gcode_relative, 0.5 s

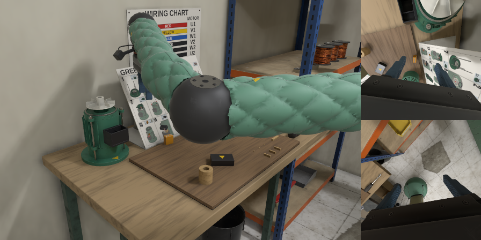R 686 -276 1133, 0 0 -100, 0 -100 0, 110. L 635 798 1008, 0 -1 -100, 100 9 0, 75. Base. Camera -301 958 1296, 89 -27 -38, -29 -96 0

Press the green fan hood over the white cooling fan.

T2 G91 G1 X4.8 Y-110.3 Z-46.2 A0.5 B0.2 C2.9 S91.6
